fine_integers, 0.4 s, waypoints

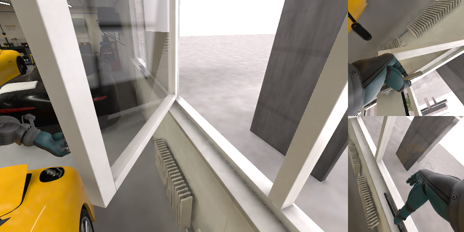R 315 -427 1721, 0 0 -100, 100 0 0, 96, tips 15 -12 123, 21 106 124, 4 106 125, -13 107 122. L 461 619 1535, 76 -64 12, -6 11 99, 3, tips 17 -36 123, 16 -63 126, 7 -45 63, -10 -43 56. Base. Head 34 29. Camera 235 51 1915, 72 49 -49, 56 -83 0
31483,-42701,172105,-22211,-22211,5,9600,1494,-1203,12307,2111,10565,12424,395,10633,12532,-1254,10669,12163,46148,61881,153532,13361,6512,6718,281,1686,-3607,12335,1550,-6274,12553,654,-4503,6301,-1003,-4306,5605,0,0,0,5927,5079

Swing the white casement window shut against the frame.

31457,-42666,172108,-22210,-22209,0,9600,1492,-1200,12307,2112,10562,12425,393,10631,12533,-1256,10666,12164,46012,61923,154476,13132,5565,7552,0,1992,-7204,10337,2549,-1570,9751,650,-4508,6298,-1000,-4271,5599,-6,4,2,5924,5080
